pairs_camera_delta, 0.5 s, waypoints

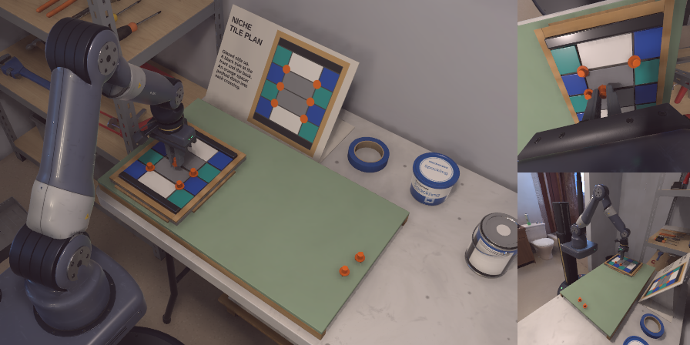R -208 -34 1434, 1 65 76, -86 -38 34, 13. Base. Camera 1917, 0 -65 -76

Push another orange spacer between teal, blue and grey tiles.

position x=-42 y=-26 z=+52 rotation rx=+0.4 ry=+0.3 rz=+0.4 grip=-6 | base forward=+0 left=+0 turn_left=+0.0
